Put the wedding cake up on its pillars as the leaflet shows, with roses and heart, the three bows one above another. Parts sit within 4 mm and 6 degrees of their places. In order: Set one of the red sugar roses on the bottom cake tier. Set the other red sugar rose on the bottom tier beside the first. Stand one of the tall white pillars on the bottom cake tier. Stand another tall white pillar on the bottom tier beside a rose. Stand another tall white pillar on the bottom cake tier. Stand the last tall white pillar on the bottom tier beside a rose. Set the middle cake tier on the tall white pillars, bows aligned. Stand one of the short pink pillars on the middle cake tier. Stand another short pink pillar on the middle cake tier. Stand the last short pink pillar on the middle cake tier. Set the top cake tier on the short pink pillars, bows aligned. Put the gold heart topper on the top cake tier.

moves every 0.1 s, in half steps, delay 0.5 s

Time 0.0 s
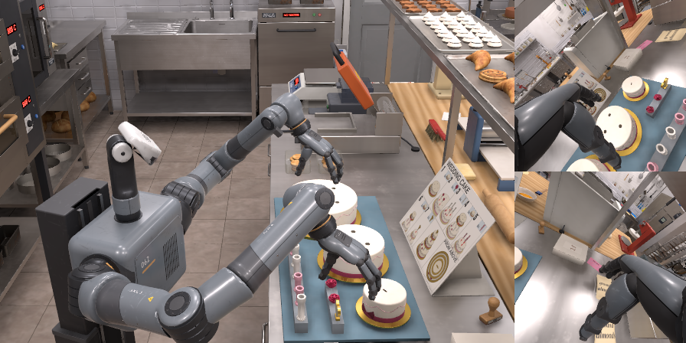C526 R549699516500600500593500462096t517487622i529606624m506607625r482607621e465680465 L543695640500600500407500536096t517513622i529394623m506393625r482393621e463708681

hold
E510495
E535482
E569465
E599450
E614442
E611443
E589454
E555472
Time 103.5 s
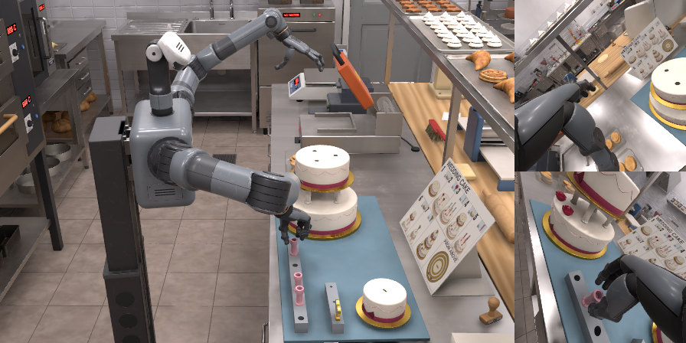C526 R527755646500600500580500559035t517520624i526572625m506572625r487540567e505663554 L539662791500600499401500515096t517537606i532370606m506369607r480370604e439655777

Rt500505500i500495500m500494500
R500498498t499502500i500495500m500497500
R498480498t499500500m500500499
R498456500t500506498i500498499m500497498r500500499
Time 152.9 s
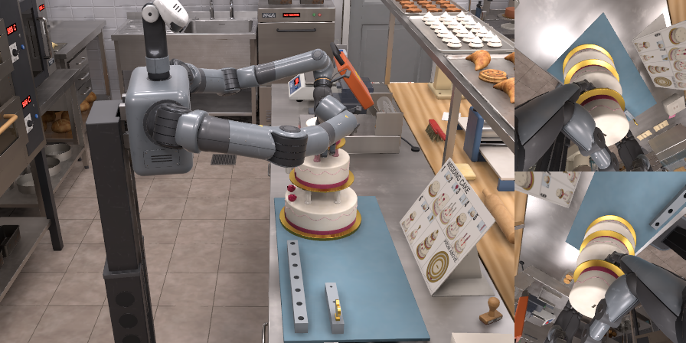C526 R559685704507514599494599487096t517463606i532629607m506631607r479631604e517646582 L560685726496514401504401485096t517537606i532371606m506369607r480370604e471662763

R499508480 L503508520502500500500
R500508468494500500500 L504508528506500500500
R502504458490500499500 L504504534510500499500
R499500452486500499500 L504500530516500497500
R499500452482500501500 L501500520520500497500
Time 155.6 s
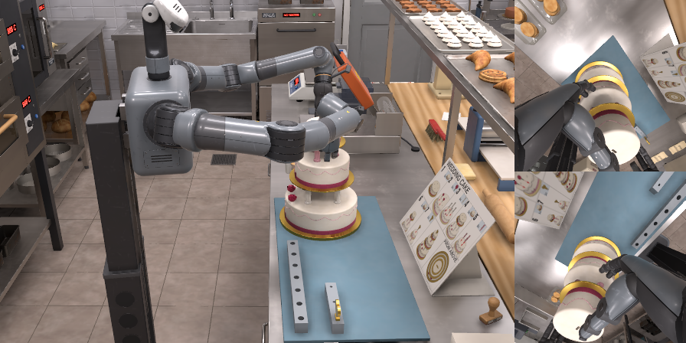C526 R559687688506531595495595470096t517487622i529605624m506607625r487540567e515639574 L561687735497531405502405469096t517537606i532370606m506369607r480370604e472659764

R496534424481474483500t500511500i499490500m500488500 L486464535515526481500
R498534424481474483500t500510500m500488500 L486466535515526481500
R498534424481472481500t500510500i500497500m500495500 L486466533517528481500
R498534424481472481500t500503500 L488464533517528481500
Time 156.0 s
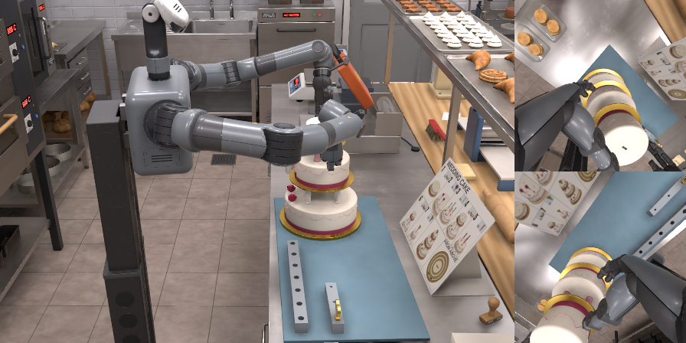C526 R558693676497540592508592461074t517500624i527588625m506594625r487540567e513638567 L559683741487540409488408462096t517537606i532370606m506369607r480370604e471655765

R498532422481474483500t500502499i500497499m500498499r500500499 L488462531515526479500
R496532422481474483500t500501500i500499500m500497500r500501500 L486464531515526479500
R496532424481474481500i500499500m500498500r500501500 L484466533517526481500
R496534426481472481500t500507499i500498500m500497499r500500499 L484464533517526481500e479474513
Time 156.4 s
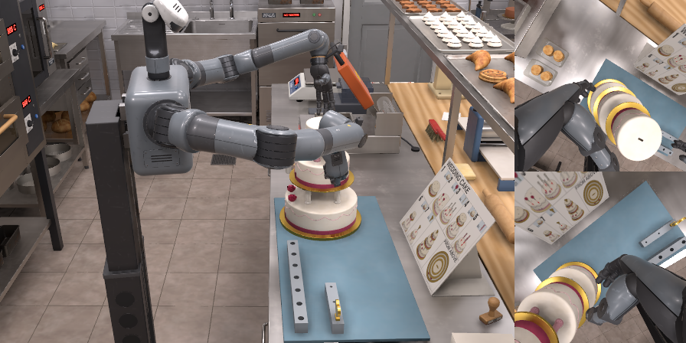C526 R557700659486553583529583452048t517512624i526575625m506579625r487540567e508636559 L556675748477553418466417456096t517537606i532370606m506369607r480370604e470651767

R496534426481472481500t500501500i500501500m500499500r500499500e474490471 L486464533515526481500
R496532424483474483500t500501500e472486471 L486466533515526481500
R496532424483474483500r500500501 L486466533517526481500
R496536424481474481500m500501500 L484466531517526481500
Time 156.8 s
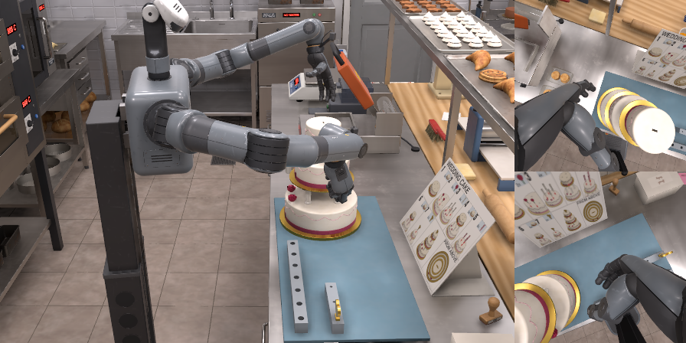C526 R557708642478567571550570449040t517517623i526573624m506575624r487540566e503635551 L553668756471566431445429456096t517537606i532370606m506369607r480370604e466647769

R494534426481474481500 L484464531515526479500
R496532426481474481500 L484464533515526479500
R494534424481474483500 L484466533517526481500
R494534424481474483500 L484466533517526481500
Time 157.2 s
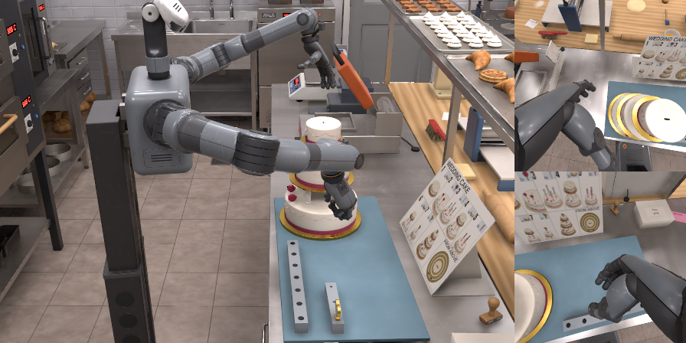C526 R556716625475579556569555453037t517520623i526573625m506573624r487540566e497633545 L550660764469578445428444460096t517537606i532370606m506369607r480370604e462641772

R494534424481474481500 L484466531515526481500
R494536424481474481500 L484466531515526481500
R496536424483474481500 L484466533515526481500
R494534426483474481500 L484466533517526481500
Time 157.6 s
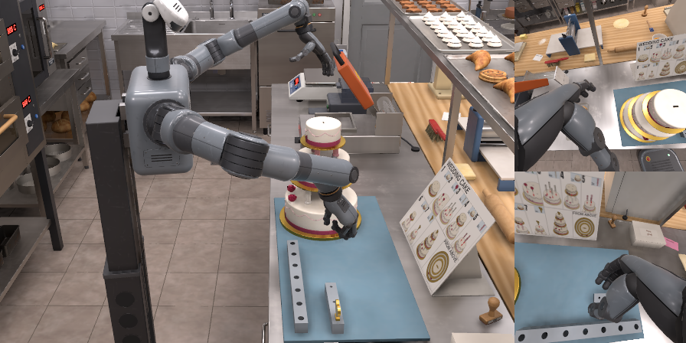C526 R555724608478589539584538461038t517519624i526574625m506574625r487540567e491632539 L547653771473588461413460471096t517537606i532370606m506369607r480370604e456638774

R494534424481474481500 L482466533517526481500
R494536426481474483500 L482468531515526481500
R495546438485478485500 L484470529513524483500
R496554454489484489500 L487476525511520485500
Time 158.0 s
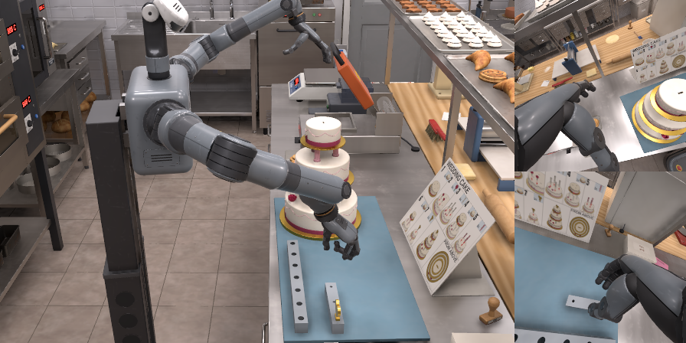C526 R553731591484596522595521475038t517519624i526574625m506574625r487540567e484631534 L544646779480595477404476485096t517537606i532370606m506369607r480370604e450635776

R499548474494492494500 L491482519509514489500
R501536490 L495490514506510494500
R502520500498500498500 L498494508
R500508502 L500498502500502498500
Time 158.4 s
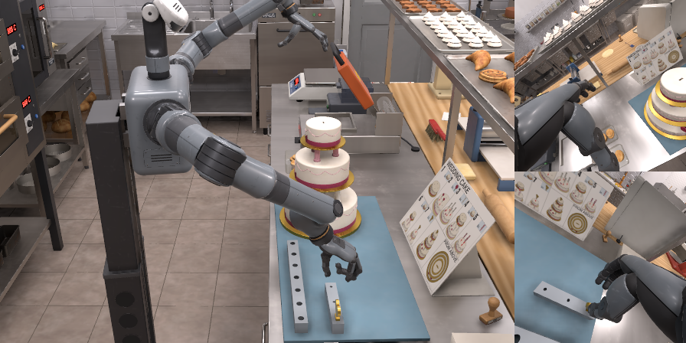C526 R552739574495600506600506493038t517519624i526574625m506574625r487540567e478631531 L540639786491599492400491503096t517537606i532370606m506369607r480370604e444633777

R500500500500500500500
L498500500
hold
hold
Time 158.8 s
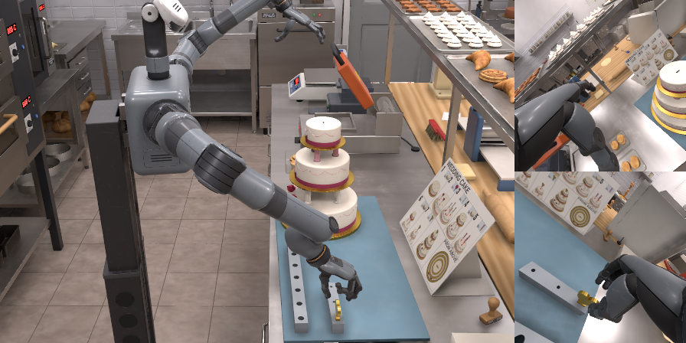C526 R552749567499600500600501501038t517519624i526574625m506574625r487540567e479636531 L538635791499600500401499514096t517537606i532370606m506369607r480370604e441632777

R500514500t500503500i500497500m500497500e508502506
R500528500t500505500i500495500m500495500
R502534502t500505500
R500536500t500505500i500495500m500495500
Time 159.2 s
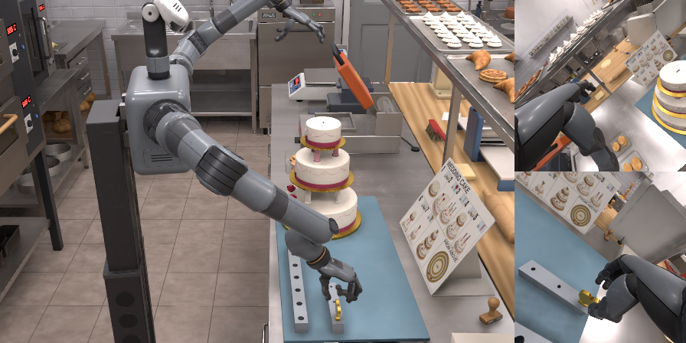C526 R552750567500600500600500501038t517519624i526574625m506574625r487540567e479637531 L538635792500600500401500515096t517537606i532370606m506369607r480370604e441632777

R498534500t500504500i500495500m500495500
R500528498t500504500i500495500m500495500
R500516500t500504500i500495500m500495500
Rt500504500i500495500m500495500
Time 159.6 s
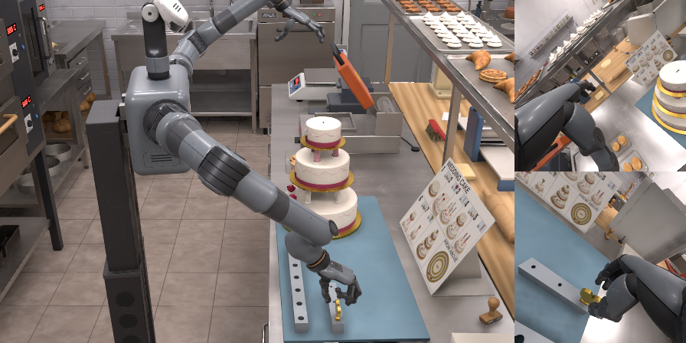C526 R552753567500600500600500501034t517522624i526572625m506572625r487540567e481638532 L538635791500600500401500515096t517537606i532370606m506369607r480370604e441632777

Rt500504500i500495500m500495500
Rt500505500i500495500m500495500
Rt500505500i500495500m500495500
Rt500505500i499495500m500495500
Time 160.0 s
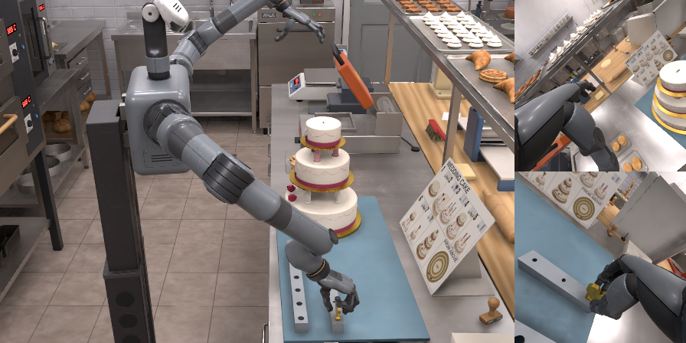C526 R552760567500600500600500501022t517527624i525566625m506566625r487540567e483643534 L538635791500600500401500515096t517537606i532370606m506369607r480370604e441632777

Rt500505500i499495500m500495500
R500498500t499500500m500497500
R500478500t500506498i500497499m500498499r500500499
R498454500t501513496i500495498m500496497r500500497
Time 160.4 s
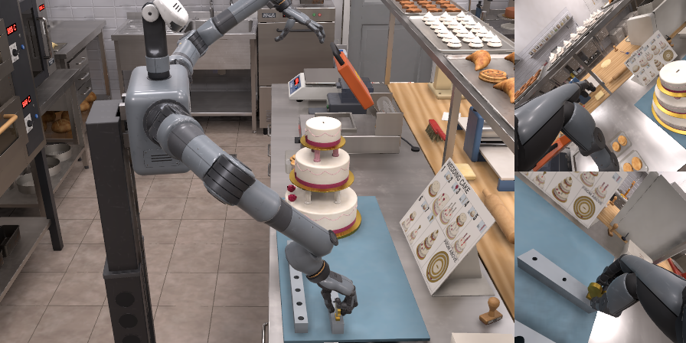C526 R552761567500600500600500501012t517531624i525560625m506560625r487540567e483644534 L538635792500600500401500515096t517537606i532370606m506369607r480370604e441632777

R498434504t502518494i500494497m500494496
R499428512i499493497r500500497
R500426536t502516494i499491496m500492496r500500497
R501430558r500500497
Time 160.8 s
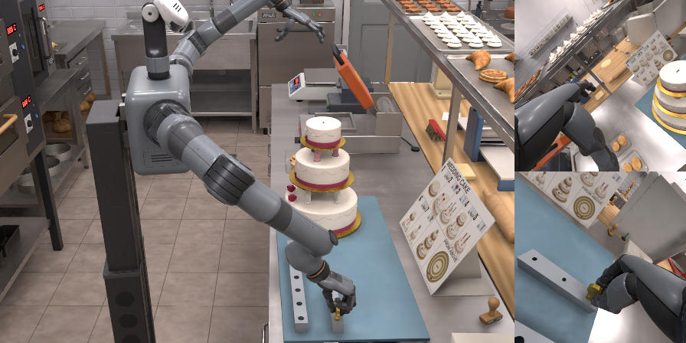C526 R552761567500600500600500501005t517534624i524556625m506556625r487540567e483644534 L538635791500600500401500515096t517537606i532370606m506369607r480370604e441632777

R502436578r500500497
R503440588
R501442594500500500500r500500497
R501442592e531490520
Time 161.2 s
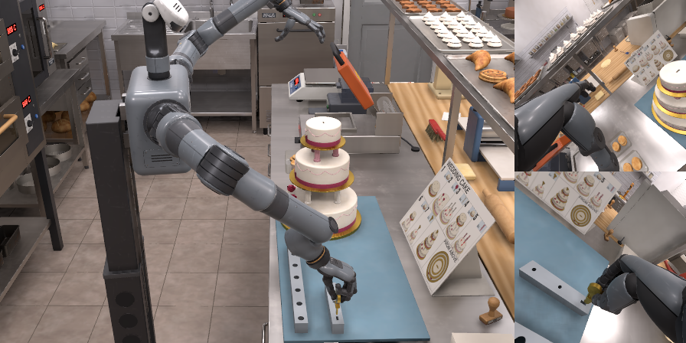C526 R552748568500600500600500500003t517536623i524556625m506556624r487540564e479635531 L538635791500600500401500515096t517537606i532370606m506369607r480370604e441632777

R501442592
R501442590r500501498
R501442592
R501444592
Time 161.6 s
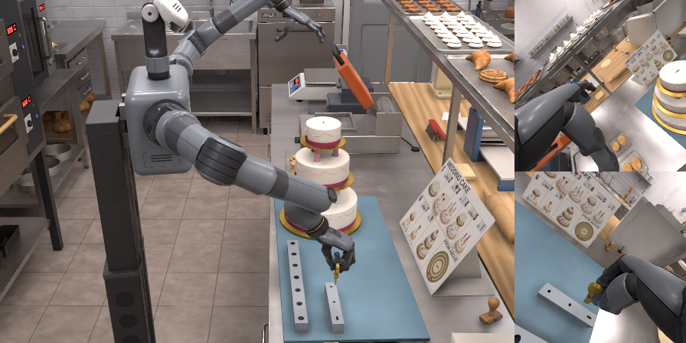C526 R552734584500600500600500500003t517536623i524556625m506556624r487540561e480631532 L538635791500600500401500515096t517537606i532370606m506369607r480370604e441632777

R501444592r500501499
R501442592
R501442592500500498500
R501442592
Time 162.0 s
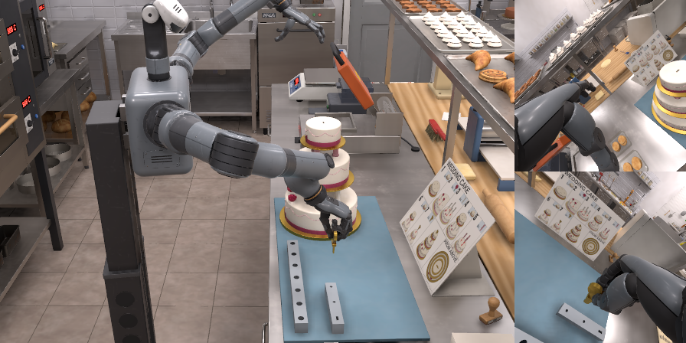C526 R553721604500600500600500500003t517536623i524556625m506556624r487541558e487630537 L538635791500600500401500515096t517537606i532370606m506369607r480370604e441633777

R503442592
R501442590
R501442590
R503442592
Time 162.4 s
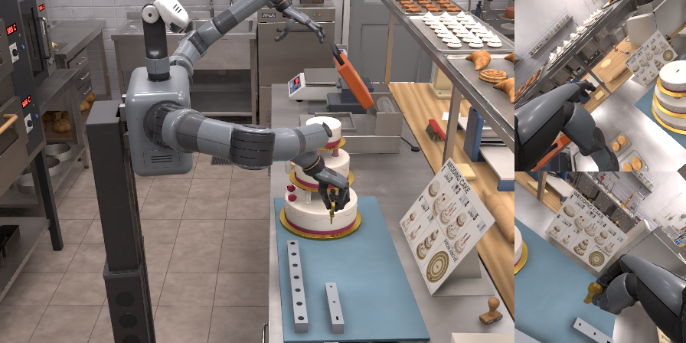C526 R553709624500600500600500500003t517536623i524556625m506556624r487542557e497629546 L538635791500600500401500515096t517537606i532370606m506369607r480370604e441633777

R501444592
R501442592
R501442590500500498500
R501442590
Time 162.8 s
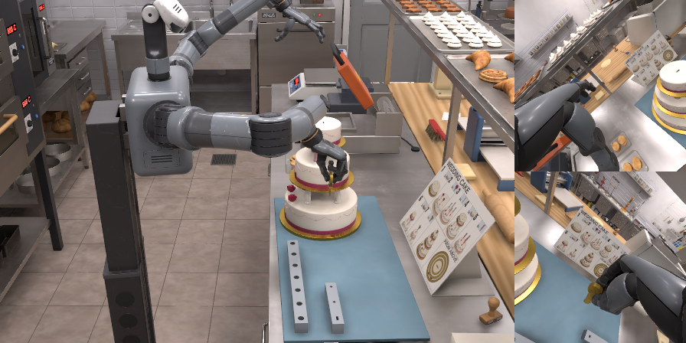C526 R554696644501600500600499500003t517536623i524556625m506556624r487542556e508627559 L538635791500600500401500515096t517537606i532370606m506369607r480370604e441633777

R501442592
R501442592
R501444592
R501448594
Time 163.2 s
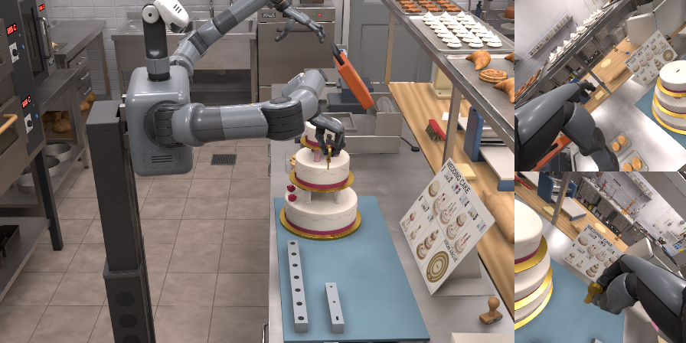C526 R554684664501600500600499500003t517536623i524556625m506556624r487542556e515624576 L538635791500600500401500515096t517537606i532370606m506369607r480370604e441633777

R501454598500502498500
R501462598
R501482588502500498500
R500502572
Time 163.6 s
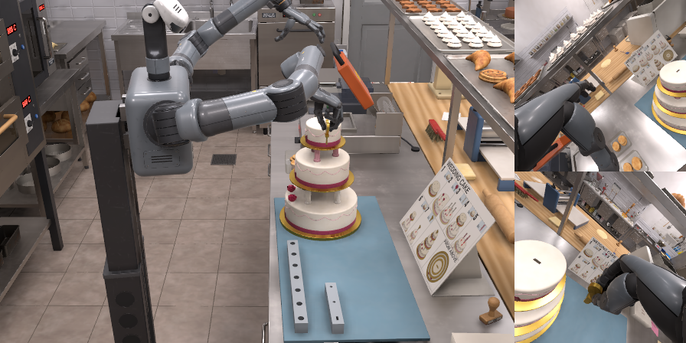C526 R555671684501600500600499500003t517536623i524556625m506556624r487542556e517619595 L538635791500600500401500515096t517537606i532370606m506369607r480370604e441633777

R502516542
R503520514
R504516498
R502510496
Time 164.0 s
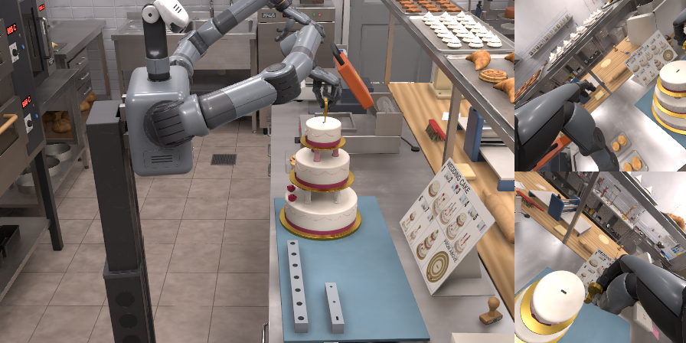C526 R555662705501600499600499499003t517536623i524556625m506556624r487542556e513616617 L538635791500600500401500515096t517537606i532370606m506369607r480370604e441633777

R500506498
R498504500 L498500500
hold
hold
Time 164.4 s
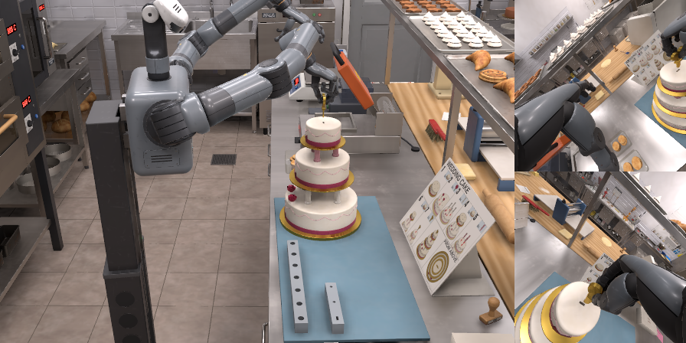C526 R555664716501600500600499499003t517536623i524556625m506556624r487542556e509618628 L538635792500600500401500515096t517537606i532370606m506369607r480370604e441633777

hold
hold
hold
hold
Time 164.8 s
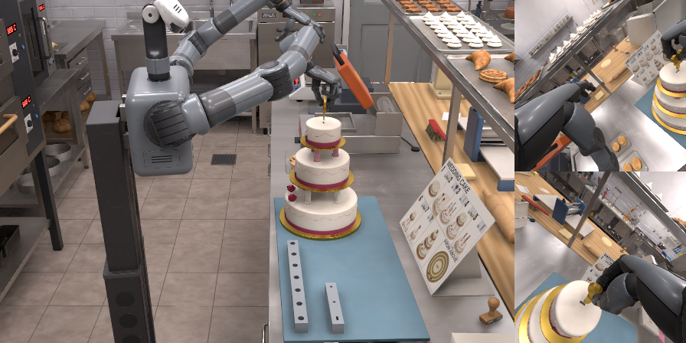C526 R555666715502600500600498499003t517536623i524556625m506556624r487542556e510618627 L538635791500600500401500515096t517537606i532370606m506369607r480370604e441633777

R498504500502492500500
R496510502502484500500
R498512500502488500500
R500510498
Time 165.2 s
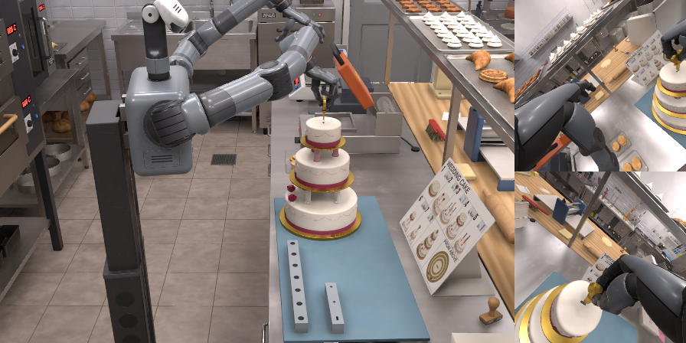C526 R555666715502600500600498499003t517536623i524556625m506556624r487542556e510619627 L538635792500600500401500515096t517537606i532370606m506369607r480370604e441633777

R502508496
R502510498
R500514500
R498520500
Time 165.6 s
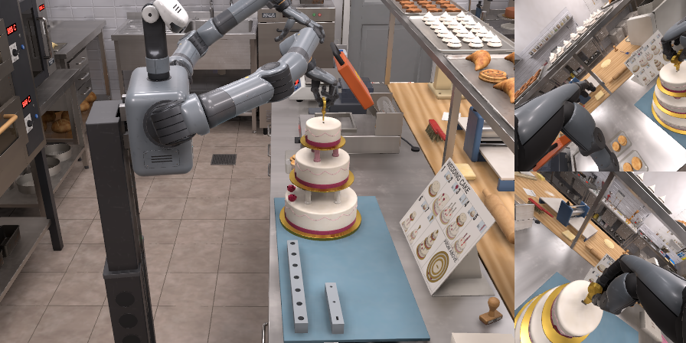C526 R555667716502600501600498505003t517536623i524556625m506556624r487542556e511619625 L538635792500600500401500515096t517537606i532370606m506369607r480370604e441633777

R498528500
R500530498
R500520498
Rt503515495i499490497m500492497r500501500
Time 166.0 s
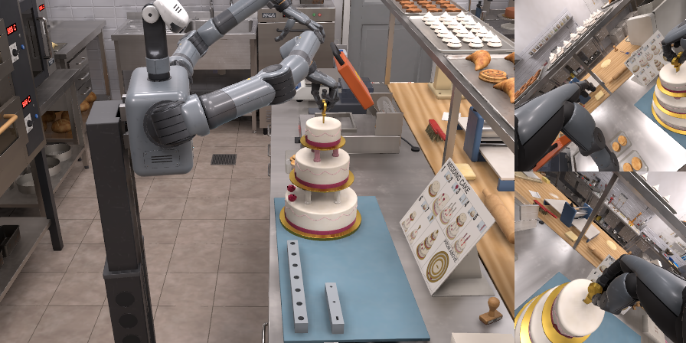C526 R555669715502600502600498507003t517536623i524556625m506556624r487542556e512620624 L538635791500600500401500515096t517537606i532370606m506369607r480370604e441633777

hold
hold
Rt501508498i500495498m500496498
R500498500t499500500i500500499m500501500r500499500
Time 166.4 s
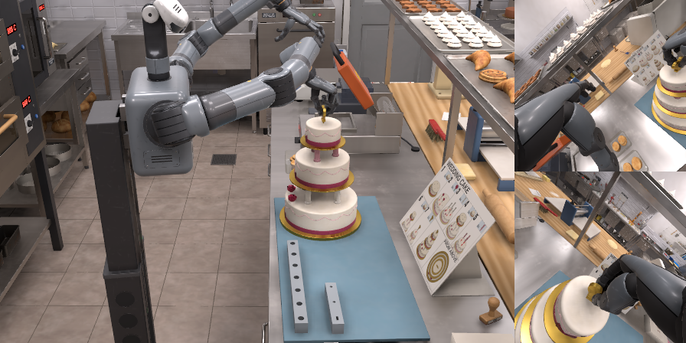C526 R555674715502600502600498507003t517536623i524556625m506556624r487542556e512622624 L538635792500600500401500515096t517537606i532370606m506369607r480370604e441633777

R500494500t500499500i500501500m500502500
R500486500i500502500m500502500
R500466500t500499500i500502500m500502500
R498448498t500498500i500503500m500503500
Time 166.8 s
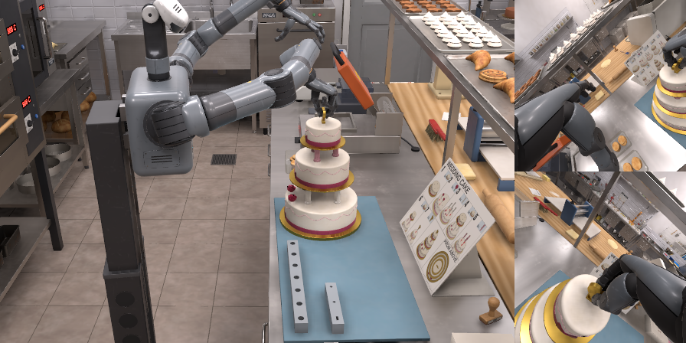C526 R555675715502600502600498507003t517536623i524556625m506555625r486543556e512623624 L538635791500600500401500515096t517537606i532370606m506369607r480370604e441633777

R495436486t500491500i501509500m500509500r500499504
R492436468t500486500i501514500m500514500r500498506
R485462437t500483500i501515500m500516500r500499508
R477494407t500482500i502518500m500518500
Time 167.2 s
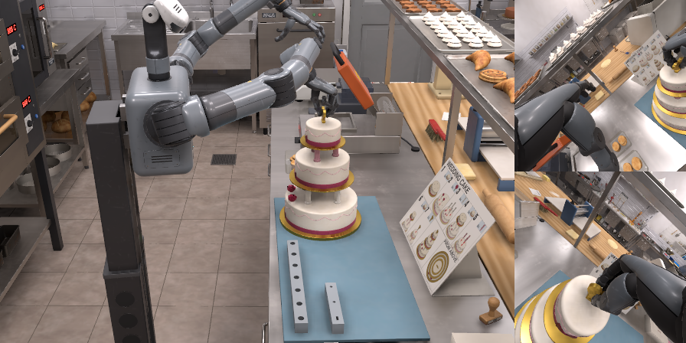C526 R555674715502600502600498507007t517534624i524557625m506557625r487542556e512622624 L538635792500600500401500515096t517537606i532370606m506369607r480370604e441633777

R474514389t500485500i501515500m500516500r500500504
R474520389498498502500
R475520399r500500502e507508401
R475518415i500502500r500500501
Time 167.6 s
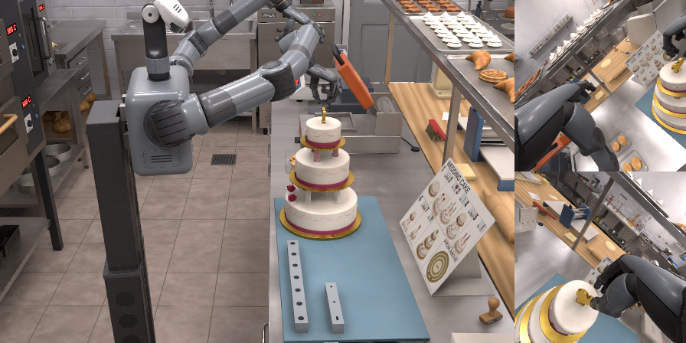C526 R554661713502600502600498507022t517527624i525565625m506565625r487541559e512616621 L538635792500600499401500515096t517537606i532370606m506369607r480370604e441633777

R481514439
R486510461
R493506480
R500504492
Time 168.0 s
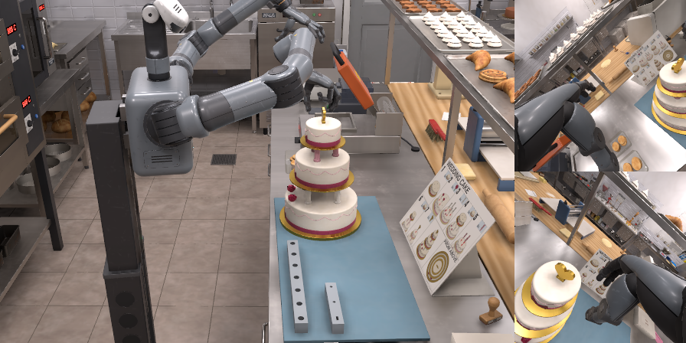C526 R549662692502600502600498508059t517509624i527584625m506585625r487540566e515614599 L538635791500600499401500515096t517537606i532370606m506369607r480370604e441633777

hold
hold
hold
hold
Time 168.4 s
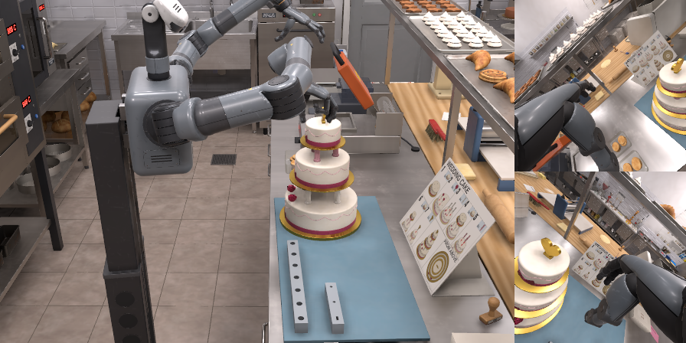C526 R545665677502600502600498508063t517507624i527586625m506586625r487540566e515615585 L538635791500600500401500515096t517537606i532370606m506369607r480370604e441632777

hold
hold
hold
hold
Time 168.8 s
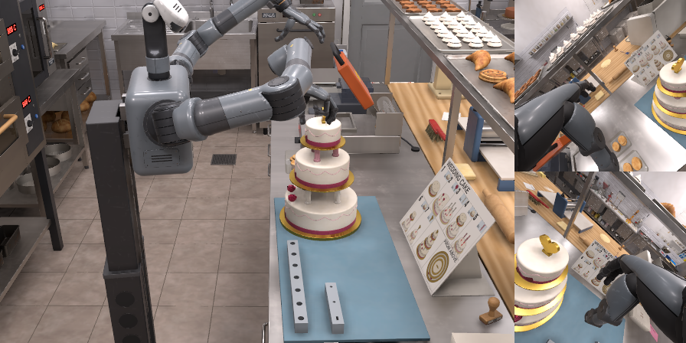C526 R545665676502600501600498508063t517507624i527586625m506586625r487540566e515615584 L538635791500600500401500515096t517537606i532370606m506369607r480370604e441632777

hold
hold
hold
hold
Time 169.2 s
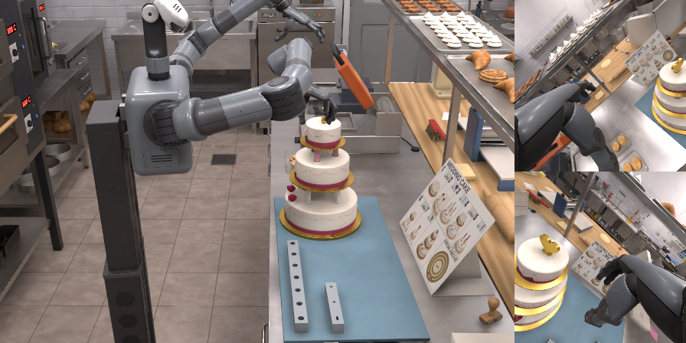C526 R545665676502600501600498508063t517507624i527586625m506586625r487540566e515615584 L538635791500600500401500515096t517537606i532370606m506369607r480370604e441632777

hold
hold
hold
hold
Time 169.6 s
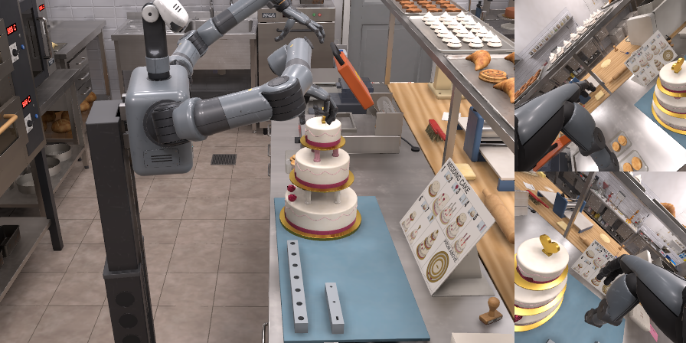C526 R545665676502600501600498508063t517507624i527586625m506586625r487540566e515615584 L538635791500600500401500515096t517537606i532370606m506369607r480370604e441632777

done
